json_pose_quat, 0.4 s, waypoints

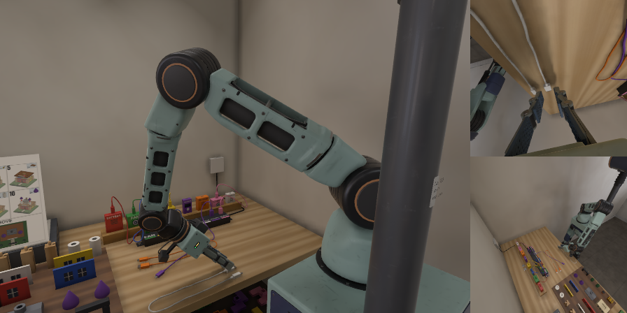R 401 53 42, -4 -69 -72, 100 -5 -1, 28. Camera -192 448 518, 78 -58 -22, -59 -80 0
{"arm": {"position": [0.401, 0.053, 0.042], "rotation": [0.257, 0.671, 0.639, -0.273], "gripper": 0.028}}

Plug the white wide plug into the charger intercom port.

{"arm": {"position": [0.400, 0.049, 0.022], "rotation": [0.263, 0.670, 0.637, -0.276]}}
